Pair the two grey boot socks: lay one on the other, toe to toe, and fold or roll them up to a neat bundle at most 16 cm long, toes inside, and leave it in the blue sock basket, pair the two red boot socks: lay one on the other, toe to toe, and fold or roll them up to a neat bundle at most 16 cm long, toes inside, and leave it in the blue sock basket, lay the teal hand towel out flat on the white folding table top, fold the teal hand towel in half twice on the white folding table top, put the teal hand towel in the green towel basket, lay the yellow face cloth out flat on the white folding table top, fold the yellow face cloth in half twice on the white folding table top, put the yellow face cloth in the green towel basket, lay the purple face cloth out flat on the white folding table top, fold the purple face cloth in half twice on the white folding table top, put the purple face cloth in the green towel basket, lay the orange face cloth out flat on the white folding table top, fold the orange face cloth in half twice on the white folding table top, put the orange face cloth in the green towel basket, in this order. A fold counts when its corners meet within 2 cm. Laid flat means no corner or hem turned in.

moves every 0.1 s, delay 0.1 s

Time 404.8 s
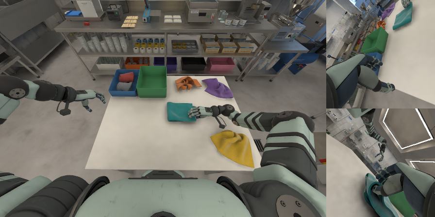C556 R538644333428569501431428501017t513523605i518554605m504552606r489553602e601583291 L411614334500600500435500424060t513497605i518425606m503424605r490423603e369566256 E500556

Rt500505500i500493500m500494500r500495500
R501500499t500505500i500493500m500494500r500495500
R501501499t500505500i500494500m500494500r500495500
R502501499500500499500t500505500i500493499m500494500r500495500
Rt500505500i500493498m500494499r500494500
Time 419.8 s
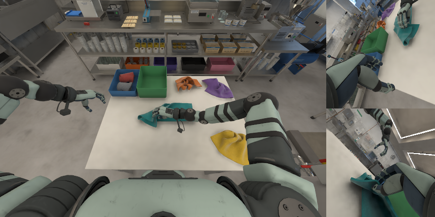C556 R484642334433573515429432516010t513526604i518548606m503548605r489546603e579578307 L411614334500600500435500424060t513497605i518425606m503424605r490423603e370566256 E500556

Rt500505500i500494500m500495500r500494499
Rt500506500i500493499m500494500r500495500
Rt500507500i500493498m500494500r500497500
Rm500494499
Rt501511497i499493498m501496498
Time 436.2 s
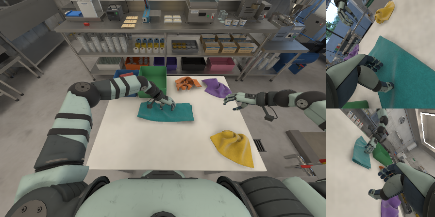C556 R585622337477596515419472552045t512511604i518568605m504568605r489568603e620564252 L501649352500600500400500501053t513493604i518428606m504428605r490427602e429571314 E500556

hold
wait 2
L499500499
L499501499
hold
L499501499
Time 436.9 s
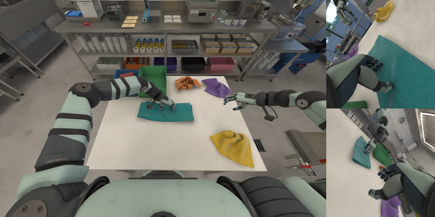C556 R585622337477596515419472552045t512511604i518568605m504568605r489568603e620565252 L501650352500600500400500501052t513493604i518429606m504428605r490427602e429572314 E500556

L499501499
hold
L499501499
Li499500499
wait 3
L499501499t500496500i500504500m500504500r500503500
Lt500495500i500506501m500505500r500505500
Li500506501m500505500
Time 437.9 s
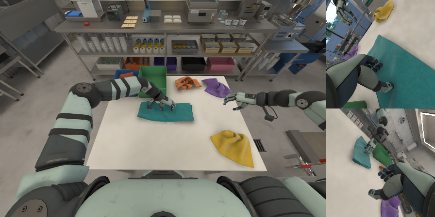C556 R585622337477596515419472552045t512511604i518568605m504568605r489568603e620565252 L501650353500600500400500501052t513493604i517429605m503429605r490428602e429573314 E500556

Lt500495500i500505500m500505500r500505500
Lt500495500i500505500m500505500r500505500
L499502499i500505500m500505500r500505500
Lt500496500i500505500m500505500r500505500
Lt500496500i500505500m500505500r500505500
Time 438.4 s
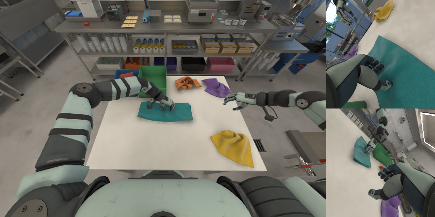C556 R585622337477596515419472552045t512511604i518568605m504568605r489568603e620565252 L501650353500600500400500501039t513488605i517436605m503436605r490435602e429573314 E500556

L498501499t500495500i500506500m500505500r500505500
Lt500495500i500505500m500505500r500506500
Lt500495500i500506500m500505500r500506500
Lt500495500i500506500m500505500r500506500
Lt500495500i500506500m500505500r500506500
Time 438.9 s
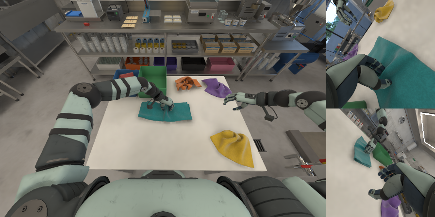C556 R585622337477596515419472552045t512511604i518568605m504568605r489568603e620565252 L501650353500600500400500501028t513484605i517443606m503443605r490443602e429573314 E500556

Lt500494499i500507499m500505500r500506500
Lt500493499i500507499m500505500r500506500
Lt500493500i500507500m500505500r500506500
Lm500505500r500506500
Lt500498500i500507500m500505500r500506499
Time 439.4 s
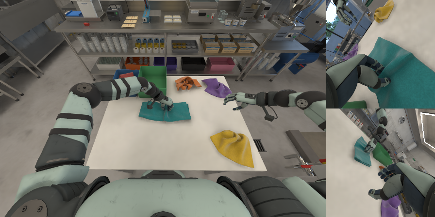C556 R585622337477596515419472552045t512511604i518568605m504568605r489568603e620565252 L501650353500600500400500501018t513480605i517450606m503450605r490452603e429573314 E500556

Li500509498m500506499r500506499
Li500510497m500506499r500506499
Li500509497m500506499r500505500
Li500502499m500505500
Lm500505500
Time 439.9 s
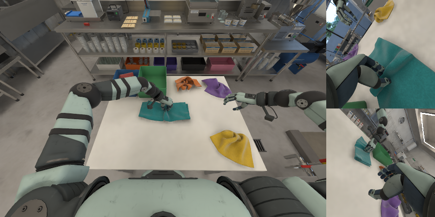C556 R585622337477596515419472552045t512511604i518568605m504568605r489568603e620565252 L501650353500600500400500501012t512481605i518457606m503456605r490460602e429573314 E500556

Lt501489498i499503499m500502499
Lt502478495i499510497m501505497
Lt503469489i498516493m501508495
Lt504467487i498517492m501509495
Lt504468487i498517492m501510495
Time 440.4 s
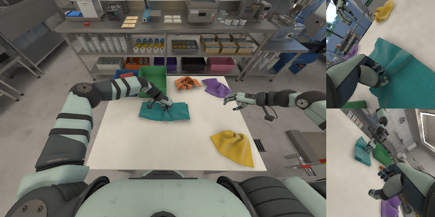C556 R585622337477596515419472552045t512511604i518568605m504568605r489568603e620565252 L501650353500600500400500501007t512478605i518458605m504458606r490461603e429572314 E500556

Li497516492
L500501498t503468487
Li498517491m499510495
hold
hold
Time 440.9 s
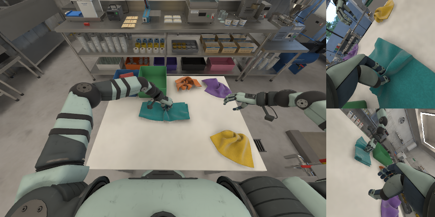C556 R586622337477596515419472552045t512511604i518568605m504568605r489568603e620565252 L501650353500600500400500501005t512477605i518459605m505459606r490461603e429572314 E500556

L499501499t504467487
hold
Li498518491
Lt504467486m502510495
hold
Lm502511494
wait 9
L500498499
L500494499
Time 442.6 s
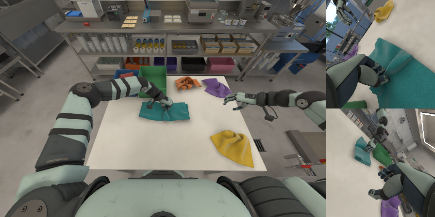C556 R586622337477596515419472552045t512511604i518568605m504568605r489568603e620565252 L501650353500600500400500501005t512476605i518459605m503460606r490461603e429572314 E500556

L500487499i498519490
L499480498
L500474498
L500471497500500499500
L501470497
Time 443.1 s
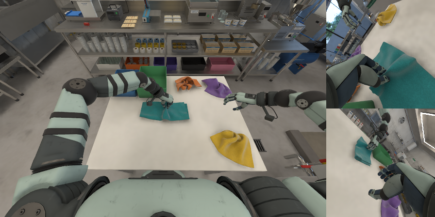C556 R585622337477596514419473552045t512511604i518568605m504568605r489568603e620565252 L501641352500600500400500501005t512476605i518459605m503460606r490461603e428567313 E500556

L502470497500500498500
L504470497500500497500
L506468496500500495500e495491497
L508469496500500495500t504467486e497494498
L509472496500500495500
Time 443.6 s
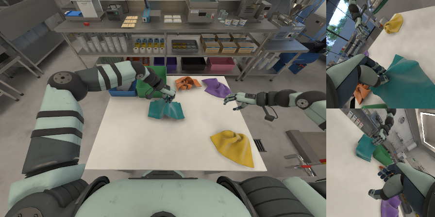C556 R585622337477596514419473552045t512511604i518568605m504568605r489568603e620565252 L504625351506600500400506501005t512476605i518458605m503459606r490461603e425560312 E500556

L512476496500500495500
L514480496500500495500
L517482496500500496500
L520484497500500496500
L524486497500500495500
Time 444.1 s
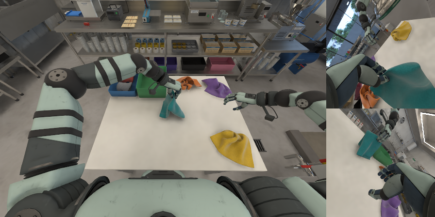C556 R586622337477596514419473552045t512511604i518568605m504568605r489568603e620565252 L512614350514599500401514501005t512476605i518458605m503459607r490461603e426557311 E500556

L526488498500500495500
L526490498500500496500
L524492498500500497500
L518495498500500498500
L510498499500500498500
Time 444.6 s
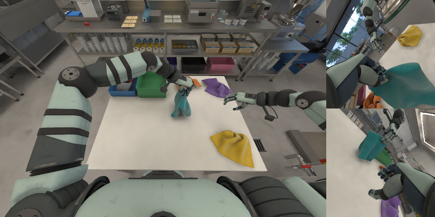C556 R585622337477596514419473552045t512511604i518568605m504568605r489568603e620565252 L526608349520598500402520501005t512475605i518458606m503459607r490461603e434557312 E500556

L504499499
hold
hold
hold
hold
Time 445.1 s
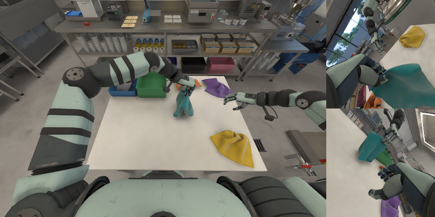C556 R585622337477596514419473552045t512511604i518568605m504568605r489568603e620565252 L528608349521598500402521501005t512475605i518458606m503459607r490461603e437557312 E500556

hold
hold
hold
hold
hold
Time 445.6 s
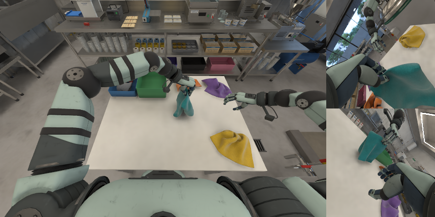C556 R585622337477596514419472552045t512511604i518568605m504568605r489568603e620565252 L528608349521598500402521501005t512475605i518458606m503459607r490461603e437557312 E500556

hold
hold
hold
hold
hold
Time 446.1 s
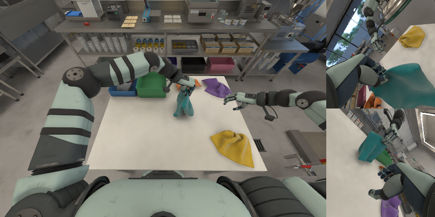C556 R585622337477596514419472552045t512511604i518568605m504568605r489568603e620565252 L528608349521598500402521501005t512475605i518458606m503459607r490461603e436557313 E500556

hold
hold
hold
hold
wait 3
L495499498
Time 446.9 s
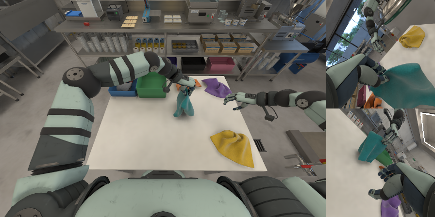C556 R585622337477596514419472552045t512511604i518568605m504568605r489568603e620565252 L528608349521598500402521501005t512475605i518458606m503459607r490461603e436557313 E500556

L491499498500500498500
L483499499500500496500e482509500
L476500499500500495500
L472500499500500494500
L471500499500500494500
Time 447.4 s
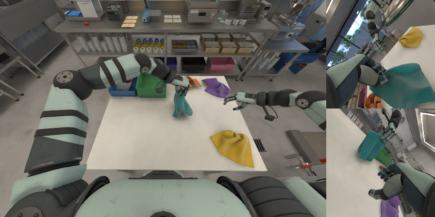C556 R585622337477596514419473552045t512511604i518568605m504568605r489568603e620565252 L520608349527596500404527501005t512475605i518457606m503459607r490461603e429559312 E500556

L470502499500500493500
L471505498500500493500
L473507499500500494500
L476508499500500495500
L482507499500500496500
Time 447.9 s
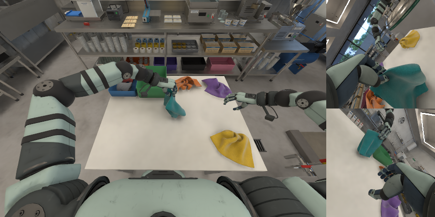C556 R586622337477596515419472552045t512511604i518568605m504568605r489568603e620565252 L506611349537593500407537501004t512475605i518457606m503459607r490461603e413565308 E500556

L489504499500500497500
L495502499
hold
hold
hold
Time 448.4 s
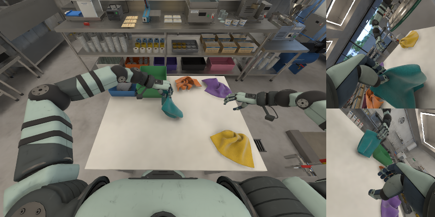C556 R586622337477596514419472552045t512511604i518568605m504568605r489568603e620565252 L503613349540591500409540501004t512474605i518457606m503458607r490461603e408567307 E500556

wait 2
L496499499500500499500
L492500499
L486502499500500498500
L481504499500500497500e487508494
L476505500500500497500e484511493
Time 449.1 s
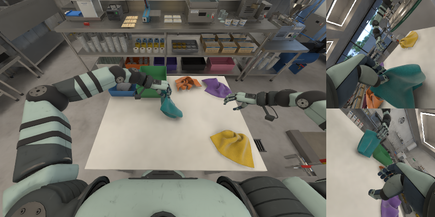C556 R586622337477596514419472552045t512511604i518568605m504568605r489568603e620565252 L500613349542591500409542501004t512474605i518457606m503458607r490461603e406568306 E500556

L473506500500500497500
L473508500500500496500
L473509499499500496500
L473509499499500496500
L474510499500500495500
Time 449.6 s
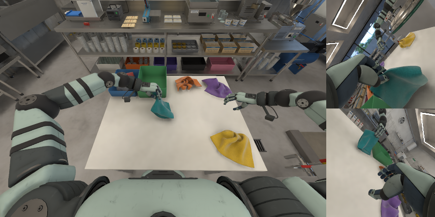C556 R586622337477596515419472552045t512511604i518568605m504568605r489568603e620565252 L487617350547588499412547501004t512474605i518457606m503458607r490461603e397573300 E500556

L477510499500500496500
L480509499500500497500
L486507499500500497500
L491505499
hold
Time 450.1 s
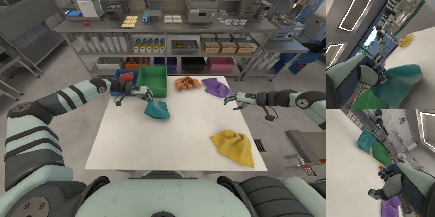C556 R586621337477596515419472552045t512511604i518568605m504568605r489568603e620565252 L476622350553585499415553501004t512474605i518456606m503458607r490461603e392576296 E500556

L498500499
L499499499
hold
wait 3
L498501499500500499500
L495503499500500498500
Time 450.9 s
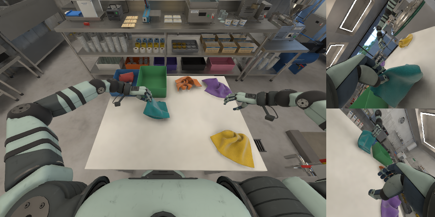C556 R586622337477596514419473552045t512511604i518568605m504568605r489568603e620565252 L475623350553585499415553501004t512474605i518456606m503458607r489461603e392576296 E500556

L490506500500500497500
L486509500500500496500
L483513500501500495500
L482515500501500494500
L482515501500500494500
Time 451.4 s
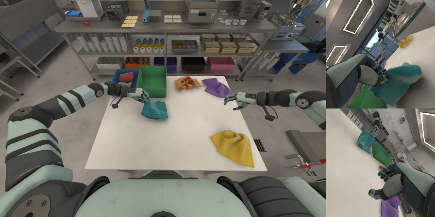C556 R586622337477596515419472552045t512511604i518568605m504568605r489568603e620565252 L470627350558582499418558501004t512474605i518456606m503458607r489461603e390580294 E500556

L482516501500500494500
L483517500500500495500
L483517500500500495500
L483517500500500495500
L484517500500500495500
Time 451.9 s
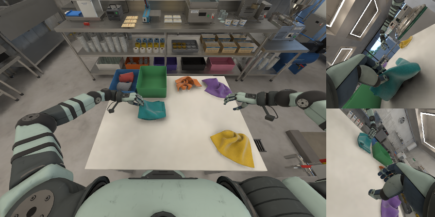C556 R586622337477596515419473552045t512511604i518568605m504568605r489568603e620565252 L461635351565576499424565501004t512474604i518456606m503458607r489460603e390587292 E500556

L485516500500499496500
L487514500500499497500
L491509499500500497500
L495505499
L498502499
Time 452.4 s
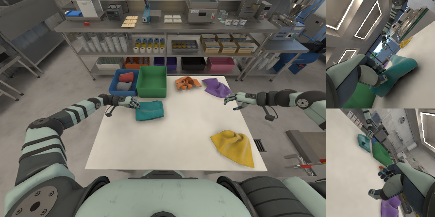C556 R586621337477596514419473552045t512511604i518568605m504568605r489568603e620565252 L454643351570571499429570501004t512473604i518456606m503458607r489460603e391593292 E500556

hold
hold
hold
R495499498t500504500i500496500m500497500r500496500 L500498499
R490499497501501501500t500508500i500493500m500493500r500493500 L501496499500500501500
R483500496501502502500t500511500i500490500m500490500r500490500 L503492499500500502500
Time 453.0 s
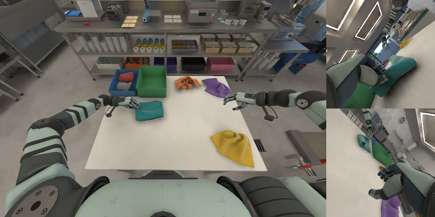C556 R585622337477596515419472552041t512512604i518566605m504566605r489566603e620565252 L454644351571571499429571501004t512473604i518456606m503458607r489460603e391594292 E500556

R476500495501503502500t500511500i500489500m500489500r500489500 L504489499500500503500
R468501494502503502500t500510500i500489500m500489500r500489500 L505487499500500504500
R464501493502503503500t500503500i500497500m499500500r500495499 L505486498500500505500
R463502492502503503500t500504499i500497499m500498499r500495499 L505485499500500505500
R463502492502504503500t500498500i500499500m500498500 L505485499500500505500
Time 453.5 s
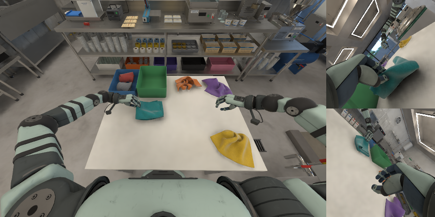C556 R570622335474595518423468555017t513525604i518553605m503555605r489552602e621570249 L457638351565576499424565501004t512473604i518456606m503458607r489460603e389588292 E500556

R463503492503504503500t500502500i500496500m500495500 L506485499501500505500
R463504492503503503500t500502501 L506485499500500506500
R464504492502503503500 L505485499500500506500e500489502
R464504492502504503500t500502500 L505486499500500506500
R464504492503504503500t501509497i500495499m500496499 L505486499500500506500
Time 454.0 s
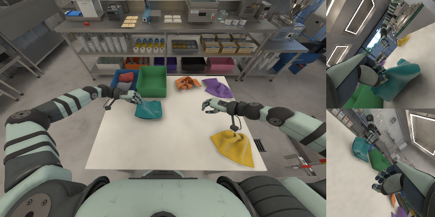C556 R550624332471592524428462559010t513527605i518550605m503550605r489550602e621569251 L459631351557582499418557501004t512474605i518456606m503458607r489460603e388581292 E500556

R463504492504504504500t500503499i500499500m500499500 L505486499500500507500
R464505492504504504500t500507498i500497499m500499499 L506486498500500507500
R464506491503504504500t499497502i500503501m500501501 L506486499500500507500
R464507491503504503500i500502501 L505486499500500507500
R464507492503505503500t500496501m500501501 L505487499500500507500
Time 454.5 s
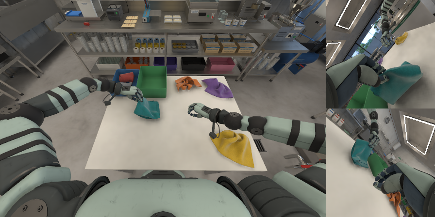C556 R531627329467589531436455562004t513532604i518548605m503549605r489550602e617563264 L462624351547588499412547501004t512474605i518457606m503458607r489460603e389573293 E500556

R464507492503505503500 L505486499501501507500
R465507492503504504500 L504486499501501507500
R464507492504504504500 L503486498500500507500
R463507493504504503500 L504486498500500508500
R464507494504504503500 L503486499500500508500
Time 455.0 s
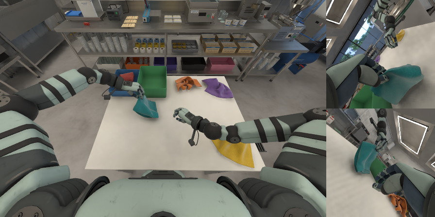C556 R512631325465585539443448564008t513529604i518549606m503550605r489550602e606569285 L464617351535594500406535501005t512475605i518457606m503458607r490461603e391565294 E500556

R464507494504504503500 L503485499500500509500
R464507493504504503500 L503485499500500509500
R465507493504504503500 L503485499500500509500
R465508494504504503500 L503485498500500509500
R465508494504504503500e457556500 L503485498501500509500
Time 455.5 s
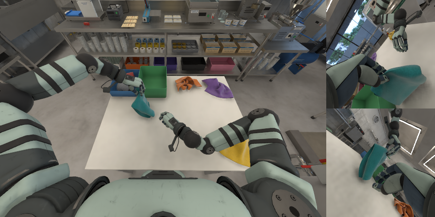C556 R493635323464581546450442564008t513529604i518549606m503550605r489550602e588592299 L465610351520598499402520501005t512475605i518458605m503459607r490461603e396556296 E500556

R467507494504504503500e463554491 L502486499501500509500
R473506495504504503500e470545487 L501488499500500508500
R482504497e479528489 L502491499500500505500
R489503498502501501500e488516493 L502494499500500503500
R495501499e495507496
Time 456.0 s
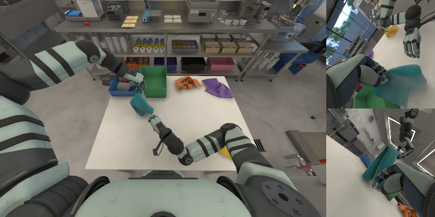C556 R479639322464577552457436564008t513529604i518549606m503550605r489550602e570616296 L466604351508600500400508501005t512476605i518458605m503459606r490461603e401548297 E500556

Re499501499
hold
hold
hold
hold
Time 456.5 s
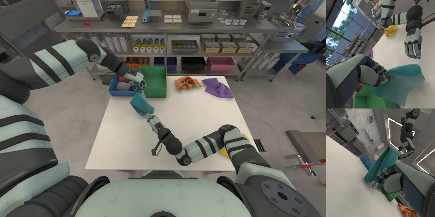C556 R478639322464577553457436563008t513529604i518549606m503550605r489550602e568618295 L466604351507600500400507501005t512476605i518458605m503459606r490461603e402547297 E500556

L502499498
R502500499
hold
R501499498
hold
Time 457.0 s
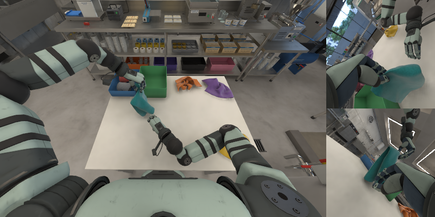C556 R479639322464577553457436563008t513529604i518549606m503550605r489550602e569618295 L466604351507600500400507501005t512476605i518458605m503459606r490461603e402547297 E500556

hold
hold
hold
hold
hold
